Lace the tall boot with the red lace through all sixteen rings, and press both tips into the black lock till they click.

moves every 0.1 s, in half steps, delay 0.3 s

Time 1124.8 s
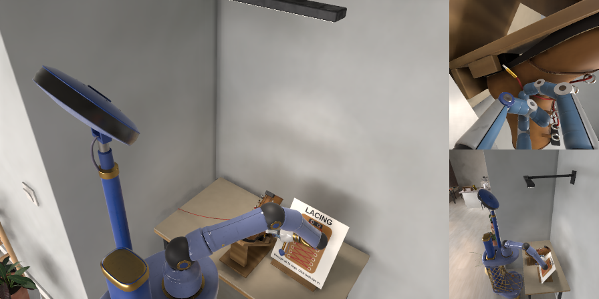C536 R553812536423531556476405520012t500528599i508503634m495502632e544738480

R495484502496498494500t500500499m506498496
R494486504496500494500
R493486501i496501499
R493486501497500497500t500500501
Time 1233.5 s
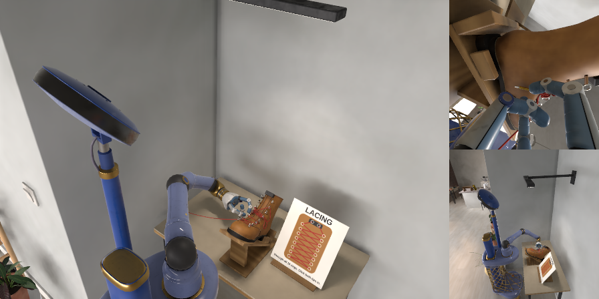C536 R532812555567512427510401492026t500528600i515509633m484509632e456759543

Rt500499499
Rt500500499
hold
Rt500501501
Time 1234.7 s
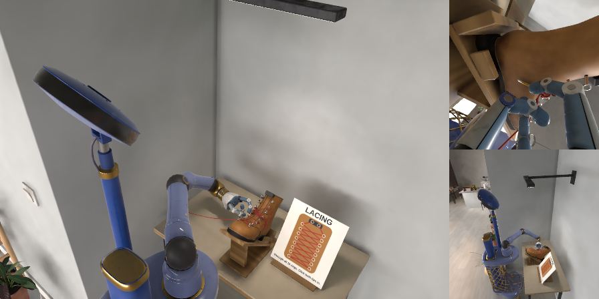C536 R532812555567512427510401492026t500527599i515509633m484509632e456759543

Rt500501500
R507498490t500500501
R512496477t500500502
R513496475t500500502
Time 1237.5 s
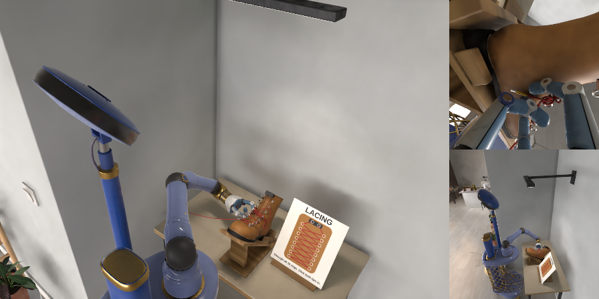C536 R535812549567512427510401492025t500527600i515509632m484509632e455756542

hold
R500500500
R499500502500502500500t500501500
R499502502t500501501
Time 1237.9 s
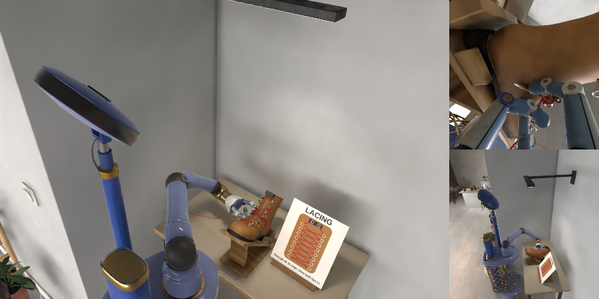C536 R535812549567512427510401492025t500526598i515509632m484509632e455756542

hold
R499502497t500501502
R502500496
Rt500499499
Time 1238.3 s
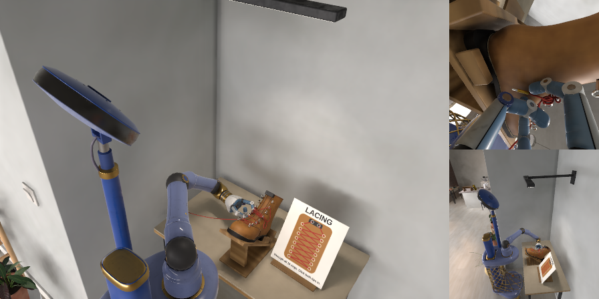C536 R535812550567512427510401492025t500527598i515509633m484509632e456757542

Rt500499499
R501500498
Rt500500499
hold
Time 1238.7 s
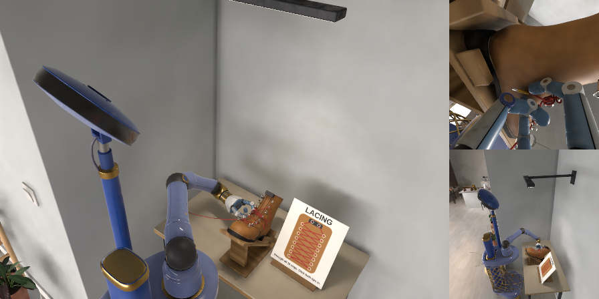C536 R535812550567512427509401492025t500527599i515508632m484509632e456757542

hold
Rt500500501
hold
Rt500501502
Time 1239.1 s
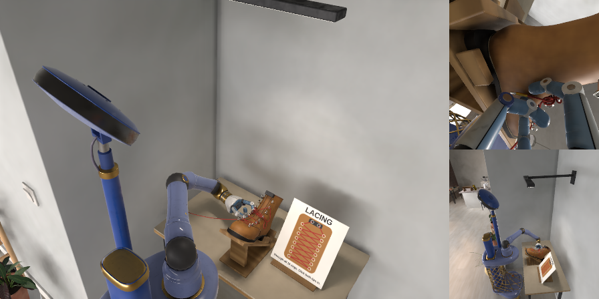C536 R535812549567512427509401492025t500527598i515508632m484509632e455757542

hold
Rt500500498
Rt500499499i497498501m504498501
hold
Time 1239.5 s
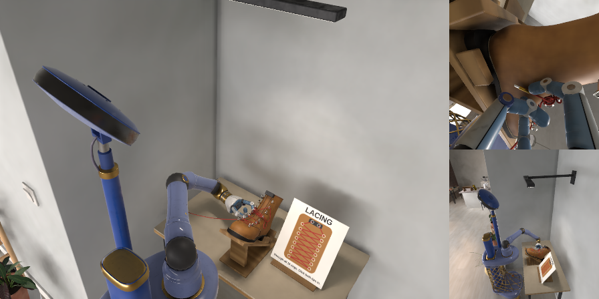C536 R535812549567512427509401492025t500527599i515509632m484509632e455757542

Rt500499500i497498501
Rm504499501
Ri498499501m504499501
Rt500501501m504499501
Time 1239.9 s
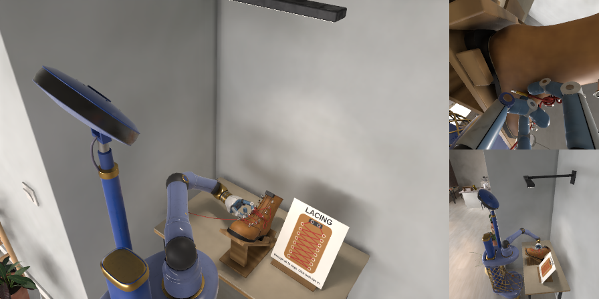C536 R535812549567512427509401492021t500527598i512507633m487507633e455757542

Ri498499500m504499500
Ri498499500m504498499
Rt500500501
hold
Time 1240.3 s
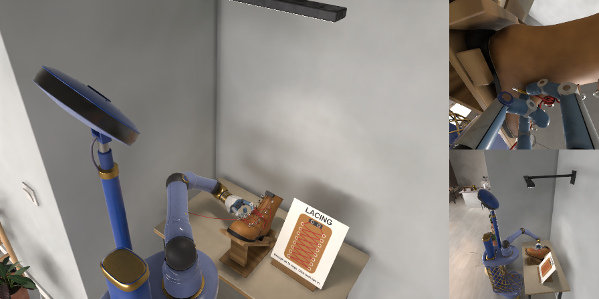C536 R535812550567512427509401492017t500527598i510506634m492505633e455757542

Rt500499499
hold
Rt500500498
R500500500
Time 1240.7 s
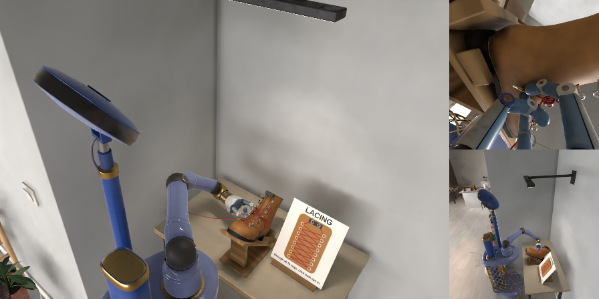C536 R535812550567512427509401492015t500527598i510505633m493504633e456757542

R499500502
R496498505t500500501
R493494506t500500502
R492494507i498499500m503499499
R494494508
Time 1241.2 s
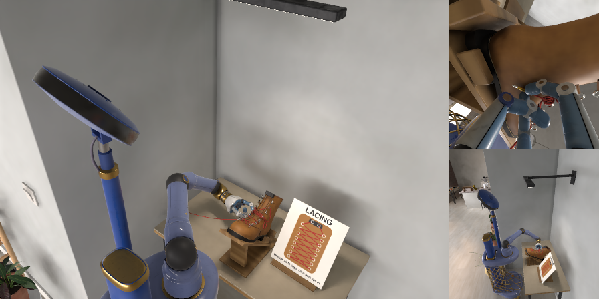C536 R535812550567512426510401492015t500527598i510505634m493504633e456757542

R495494506t500500498i497499500m504499499
hold
hold
hold
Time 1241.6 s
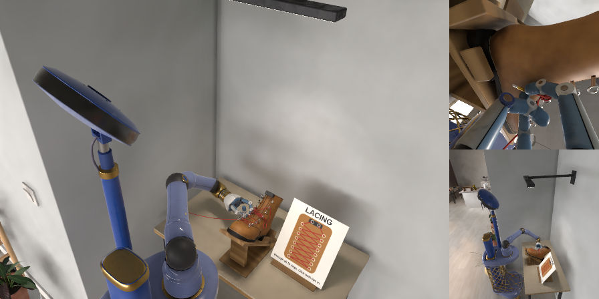C536 R534811552567512427510401492014t500527599i510504634m493504634e455757542

R497486503508498510500
R491470505519496522500
R487460505526496529500
R487456505527496532500
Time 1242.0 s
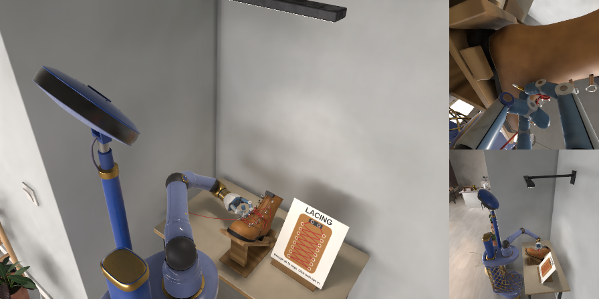C536 R533810552567515427512401490014t500527597i509504635m494504635e455754542

R490454507529496533500
R492452503530496535500
R496450500533496539500
R501448498538498541500
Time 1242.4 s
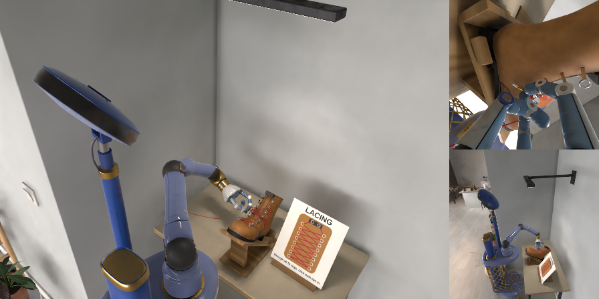C536 R530801554561548437537412470014t500527597i509504635m494504635e454731536

R507446494542498543500
R512446492543498546500
R512446492543498546500
R512446492543498546500
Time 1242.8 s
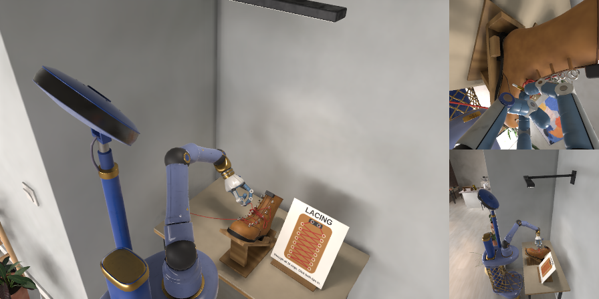C536 R530792554546576454559435452014t500527597i509504635m494504635e462708522

R513446491543498546500
R513446491541498545500
R514438493535498533500
R511430494526498520500
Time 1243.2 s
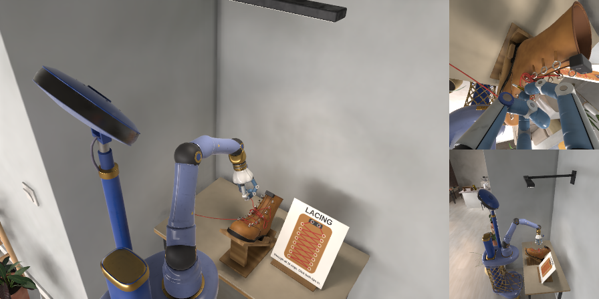C536 R532780552515598486576480438014t500527597i509504635m494504635e474692504

R509422495516500509500
R510416493509500500500
R510412493507500494500
R507414494507500494500
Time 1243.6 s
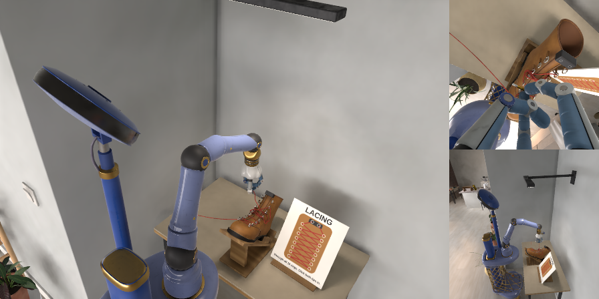C536 R534764552503600503578500438014t500527597i509504635m494504635e479687492

R509414495507500494500
R509414495506500496500
R507414494506502496500
R509414495507500494500
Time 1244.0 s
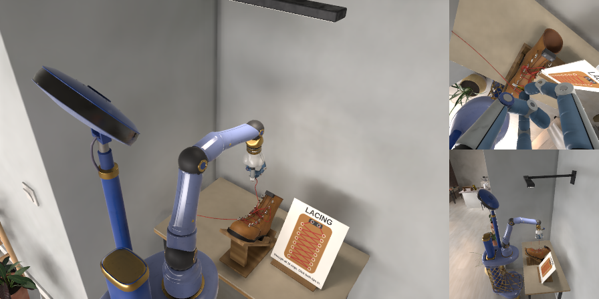C536 R536745550507599509578500438014t500527597i509504635m494504635e477684485

R509414495507500494500
R506416496505500494500
R505432498504500495500
R505452498503500497500
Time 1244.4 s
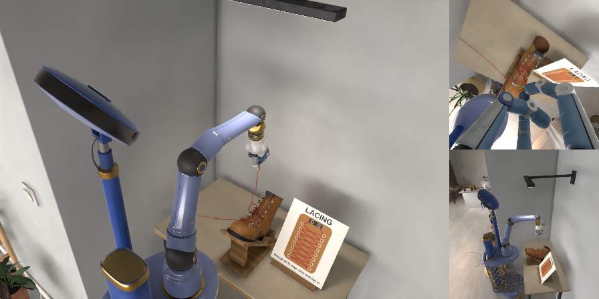C536 R537727549511598514578500438014t500527597i509504635m494504635e477683482

R503476497
R500492500
hold
hold
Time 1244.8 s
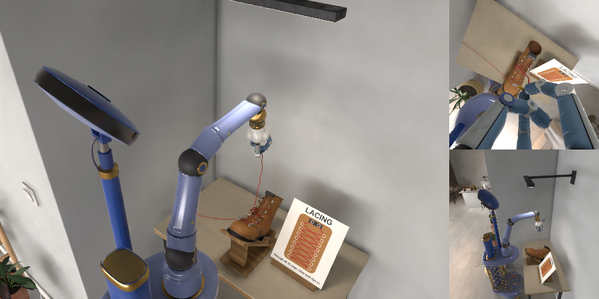C536 R538718548513598516578500438014t500527597i509504635m494504635e478683482

hold
hold
hold
hold
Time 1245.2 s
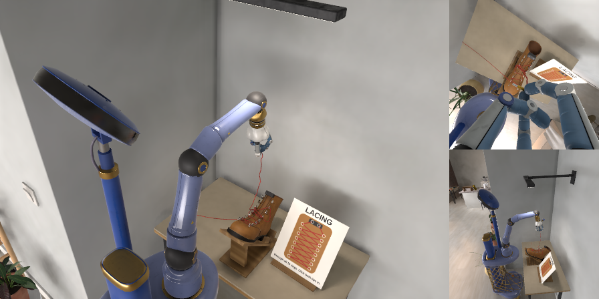C536 R538718549513598516578500438014t500527597i509504635m494504635e478683483

hold
hold
hold
hold
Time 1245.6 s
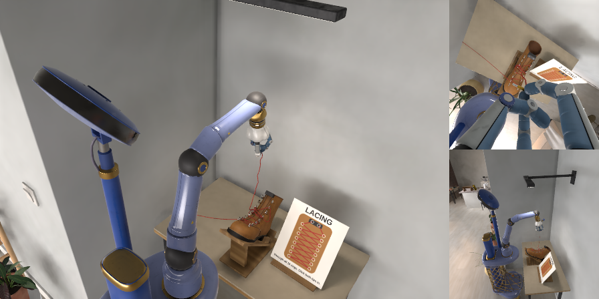C536 R538718549513598516578500438014t500527597i509504635m494504635e478683483

hold
hold
hold
hold
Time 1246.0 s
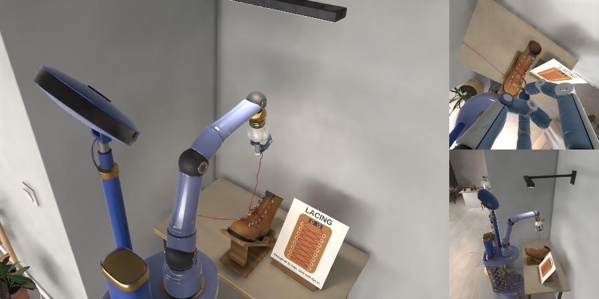C536 R538718549513598516578500438014t500527597i509504635m494504635e478683483

hold
hold
hold
hold
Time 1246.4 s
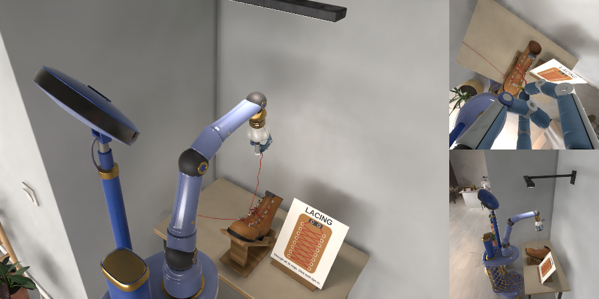C536 R538718549513598516578500438014t500527597i509504635m494504635e478683483

hold
hold
hold
hold
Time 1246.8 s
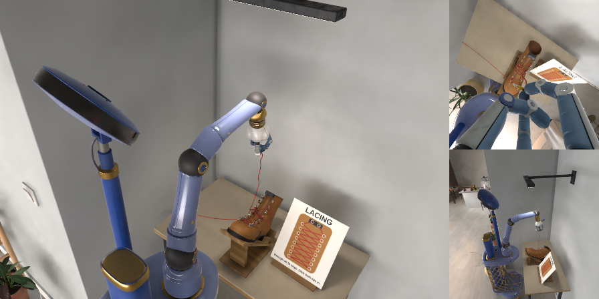C536 R538718549513598516578500438014t500527597i509504635m494504635e478683483

hold
hold
hold
R503480499506500496500
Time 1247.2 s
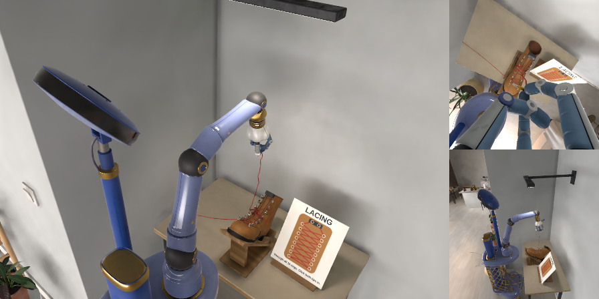C536 R538718549513598516578500438014t500527597i509504635m494504635e478683483

R506458501511500490500
R509438500518500484500
R509428500522500481500
R511422500522500479500
R511420500522500479500
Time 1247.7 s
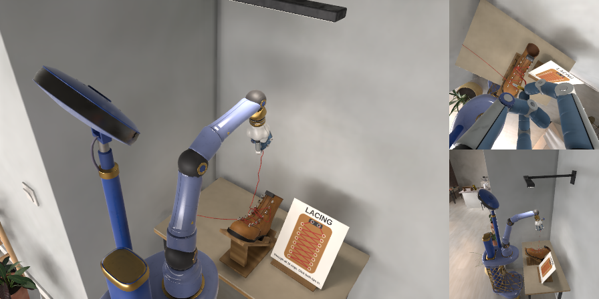C536 R539712549518596521578500438014t500527597i509504635m494504635e477682480

R510424502522500479500
R510422502524500480500
R511422500524500480500
R511422500522500479500
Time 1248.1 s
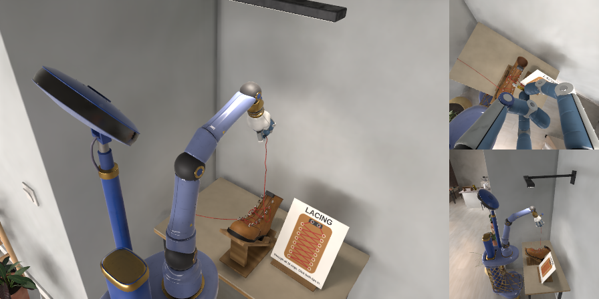C536 R542695549531588537578498437014t500527597i509504635m494504635e475681474

R510424502522500479500
R510426502522500479500
R510442502518500484500
R508460501514500489500
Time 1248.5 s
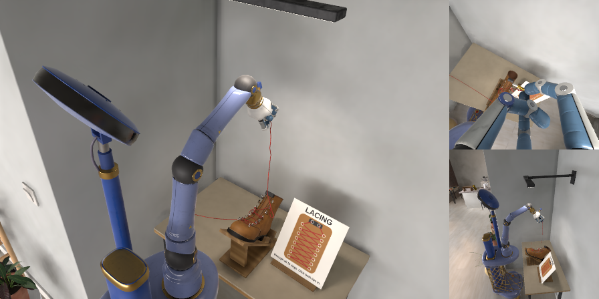C536 R544678550543575550578497437014t500527597i509504635m494504635e474680470

R504478502
R500492500503500497500
hold
hold
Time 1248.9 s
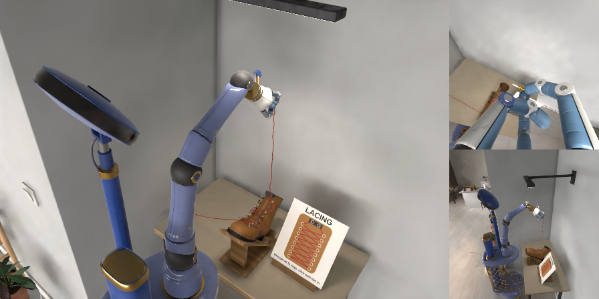C536 R546667550550564558577497437014t500527597i509504635m494504635e473680468

hold
hold
hold
hold
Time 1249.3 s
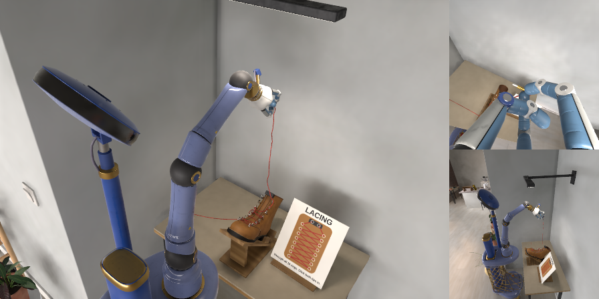C536 R546667550551563559577497437014t500527597i509504635m494504635e473680468

hold
hold
hold
hold
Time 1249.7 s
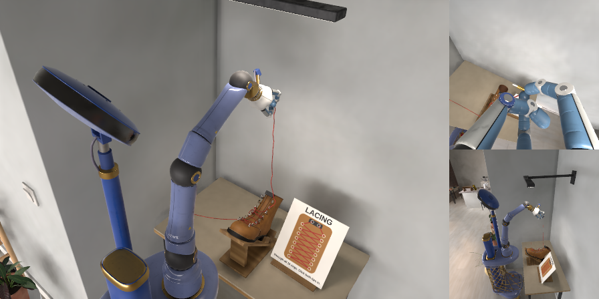C536 R546667550551563559577497437014t500527597i509504635m494504635e473680468

hold
hold
hold
hold
